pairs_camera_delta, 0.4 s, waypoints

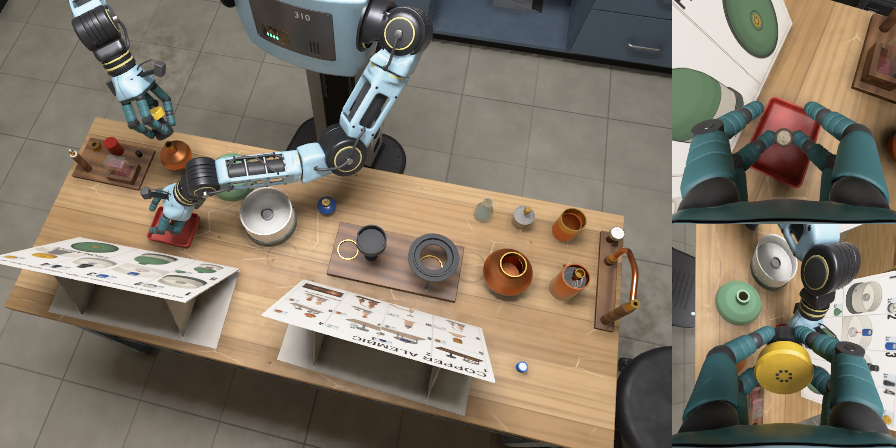R -376 -208 1146, 37 75 55, -19 64 -74, 17, tips 18 -17 131, 19 17 130, -19 17 130, -19 -16 130. L -414 -11 1272, -62 39 69, -14 -91 39, 42, tips 19 29 131, 19 -29 131, -19 -17 131, -19 17 131. Base. Camera 1214, -5 -39 -92

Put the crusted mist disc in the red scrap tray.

R: position x=+0 y=+0 z=+0 grip=-15 thumb thumb_x=-1 thumb_y=+11 thumb_z=-3 index index_x=+3 index_y=-15 index_z=-6 middle middle_x=+3 middle_y=-18 middle_z=-7 ring ring_x=+3 ring_y=+18 ring_z=-8 | L: position x=+0 y=+2 z=+4 rotation rx=-0.1 ry=-0.1 rz=+0.1 grip=+1 thumb thumb_x=+0 thumb_y=+0 thumb_z=+0 index index_x=+0 index_y=-1 index_z=+0 middle middle_x=+0 middle_y=+10 middle_z=-3 ring ring_x=+0 ring_y=-10 ring_z=-3 | base forward=+0 left=+0 turn_left=+0.0
